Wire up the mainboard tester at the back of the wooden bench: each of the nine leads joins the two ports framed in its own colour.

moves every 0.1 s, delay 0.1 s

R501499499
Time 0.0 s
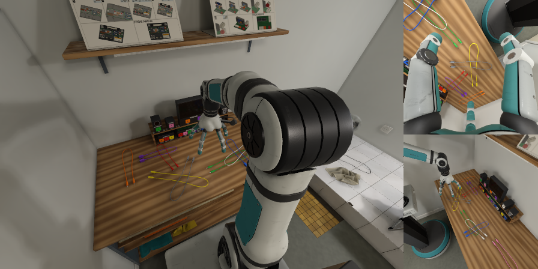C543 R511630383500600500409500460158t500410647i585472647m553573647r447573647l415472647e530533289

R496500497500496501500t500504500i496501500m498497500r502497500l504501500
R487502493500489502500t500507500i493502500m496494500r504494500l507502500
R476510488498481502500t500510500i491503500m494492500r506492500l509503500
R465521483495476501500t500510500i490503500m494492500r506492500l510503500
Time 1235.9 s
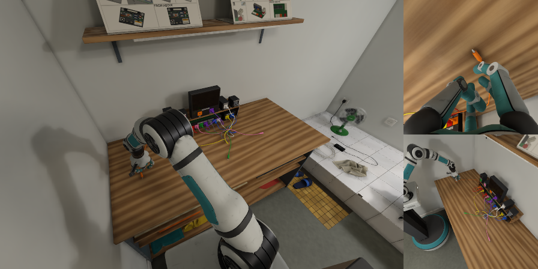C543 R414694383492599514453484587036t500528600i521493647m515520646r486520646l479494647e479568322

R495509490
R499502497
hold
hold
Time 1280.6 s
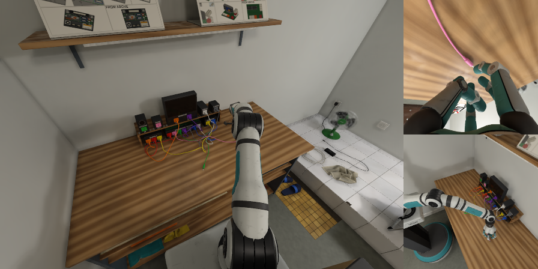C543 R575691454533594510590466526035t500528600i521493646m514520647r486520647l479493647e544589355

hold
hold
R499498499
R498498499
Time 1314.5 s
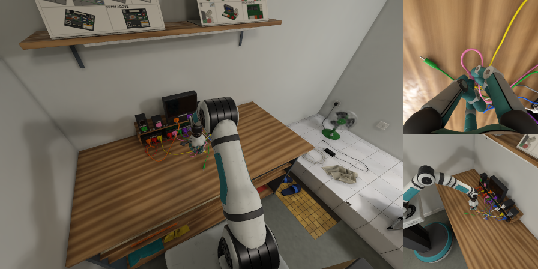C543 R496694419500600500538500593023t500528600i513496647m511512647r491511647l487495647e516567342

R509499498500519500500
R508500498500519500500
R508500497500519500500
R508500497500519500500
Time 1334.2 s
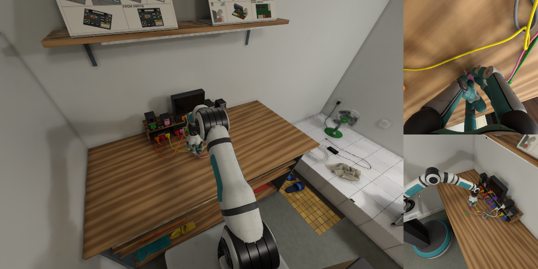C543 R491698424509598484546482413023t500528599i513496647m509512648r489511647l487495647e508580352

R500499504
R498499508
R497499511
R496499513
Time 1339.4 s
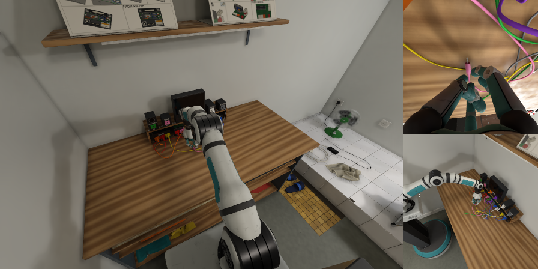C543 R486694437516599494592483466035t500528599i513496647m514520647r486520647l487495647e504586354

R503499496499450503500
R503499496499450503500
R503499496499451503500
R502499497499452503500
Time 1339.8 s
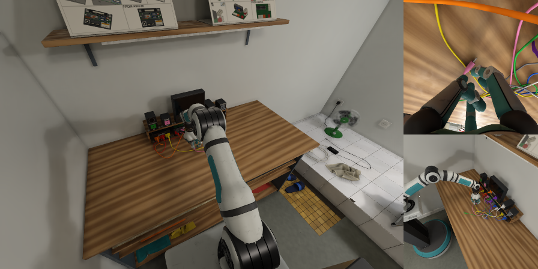C543 R487694437513599504595486528035t500528600i513496647m514520647r486520647l487495647e506578351

R502499497498454502500t500500499
R503499498497454501500
R502499498497454501500
R501499497497455501500
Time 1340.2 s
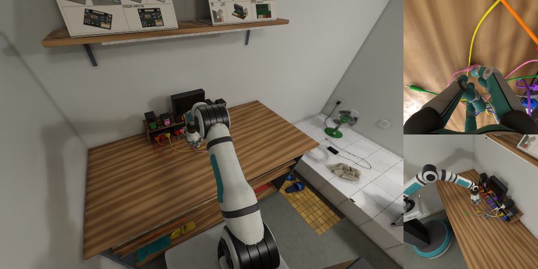C543 R487694436505600508547491588035t500528599i513496647m514520647r486520647l487495647e508574350

R501499497497457501500
R502499497498460500500t500500501
R502499498498464500500
R501499498498469500500
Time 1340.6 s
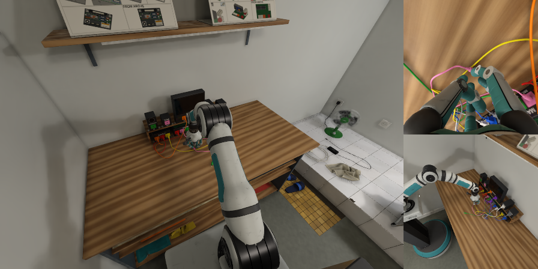C543 R487694435500600505492495600035t500528599i513496647m514520647r486520647l487495647e510574350

R501500498499478499500
R501499498500489499500
R500499499500497500500t500500499
hold
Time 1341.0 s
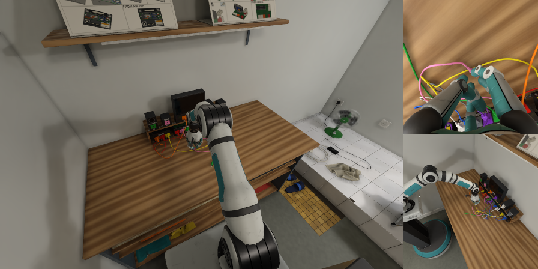C543 R488695434499600503453497588035t500528600i513496647m514520647r486520647l487495647e510575350

Rt500500499
R501500499500499500500
R502503497500496500500t500500501
R503507497499493500500
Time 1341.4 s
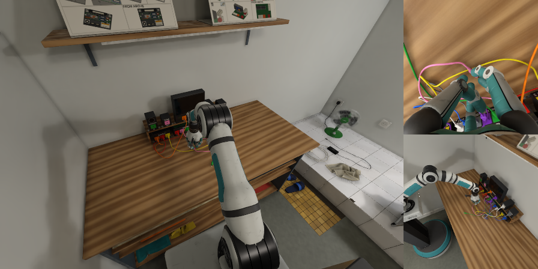C543 R487695434499600503453497588035t500528599i513496647m514520647r486520647l487495647e510575350

R503509497499493500500
R502509498500495500500
R501507498
R501504499500499500500
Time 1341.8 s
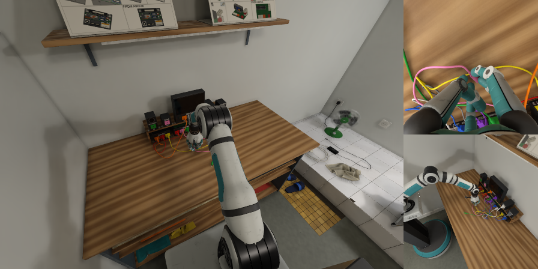C543 R488698433499600502445498584035t500528600i513496647m514520647r486520647l487495647e510577351

R501502499t500500499
hold
Rt500500499
hold
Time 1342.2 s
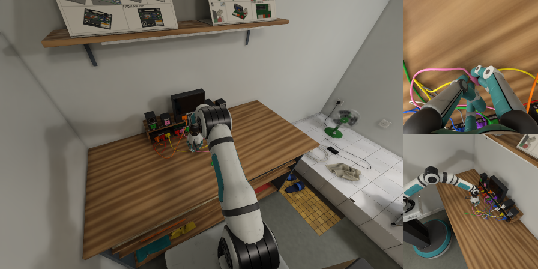C543 R488700433499600502444498583035t500528599i513496647m514520647r486520647l487495647e510577352

Rt500500501
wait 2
R500501500501502501500
R500502500501503501500
R501502499500502500500
R501502499500502500500t500500499
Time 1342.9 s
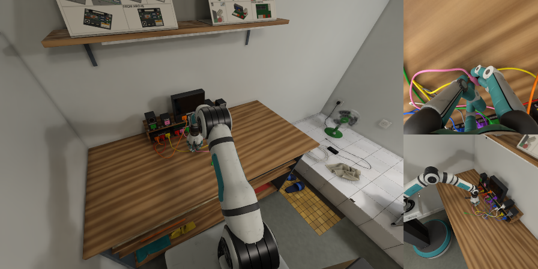C543 R488700433498600502446497584035t500528600i513496647m514520647r486520647l487495647e510577352

R500502499500501500500
Rt500500499
hold
R501499499t500500501
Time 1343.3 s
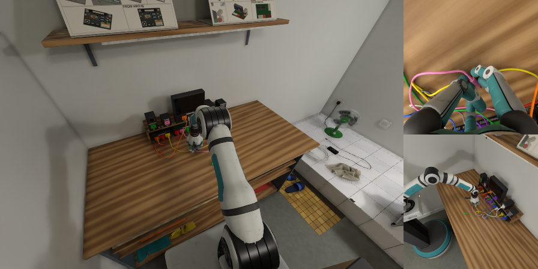C543 R488702433498600502448497585035t500528599i513496647m514520647r486520647l487495647e510578352

hold
hold
Ri495501499m497496500r503496500l505502499
hold
Ri495502499m497496500r503496500
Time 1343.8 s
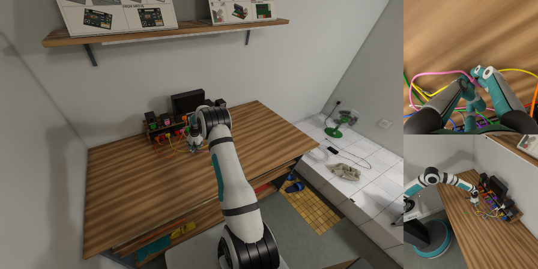C543 R488702433498600502447497585033t500528600i512496647m513518647r487518647l489496646e510578352

Rt500500499m497496500r503496500l504502500
Ri496502499r503496500l504502499
Rm496497500r504496499
Ri496502499m495497500r506495498l504503499
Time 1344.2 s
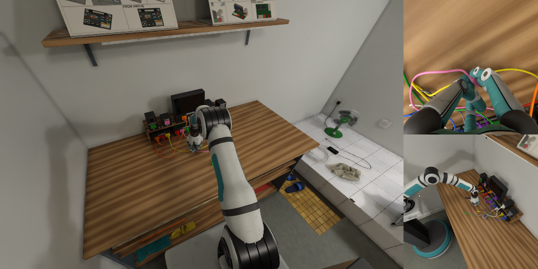C542 R494703435498600502446497584030t500528599i510497647m513516648r488516648l490497647e517579355

Rm494496499r508493496
Rt500500501i495502499m492494497r509493495l505503499
hold
hold
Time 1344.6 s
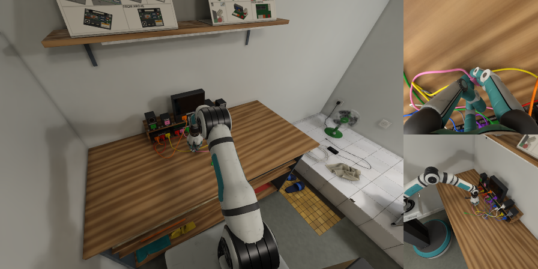C542 R494703436498600502446497584027t500528599i510497649m512515649r489512648l491498649e517579355

Ri498500498m497499498r502501498l499499499
Ri500499499m497501498r502503499l496497501
Rt500500499i501499499m496502498r503505499
Ri499499499m494500498r505504499l497497500
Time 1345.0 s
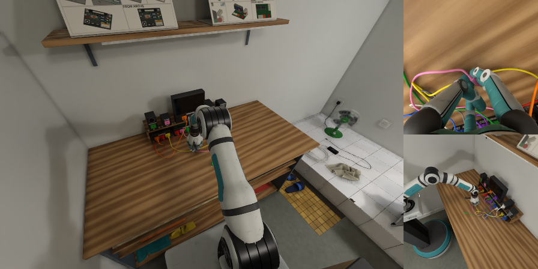C543 R488701433498600502447497585027t500528600i510497648m513515649r488513647l490497648e510578352

R501499499i497500498m491497497r507502499l499497500
Ri497501499m489494495r509499498l501498499
R501497500
R501496500
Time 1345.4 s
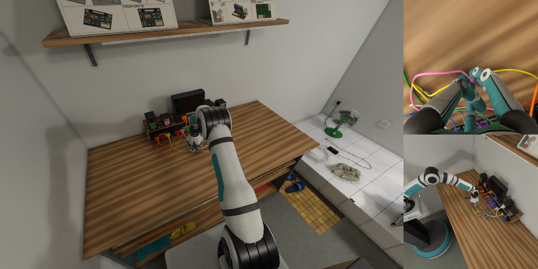C543 R488701433498600502447497585029t500528599i509496647m512516648r489516647l488494648e510578352

R501494500t500500501i498502499m497496498r502497499l505504498
R500493499i497503498m495494497r504495498l505506498
R500492499i496504497m493492495r505494498l505508498
R501492499m492493495r507495497l506508497
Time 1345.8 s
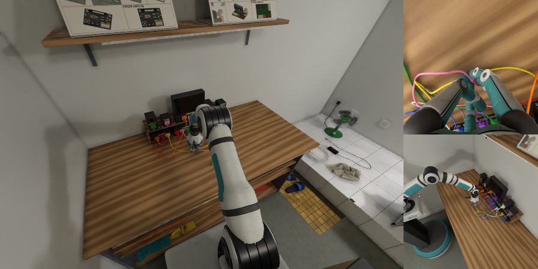C543 R488699433498600502447497585027t500528600i509497647m512514648r488514648l490497648e510577351

R501494500t500500499i495503496m491494495r509495496l508506495
Ri494502496m490495495r510496495l508504495
hold
hold
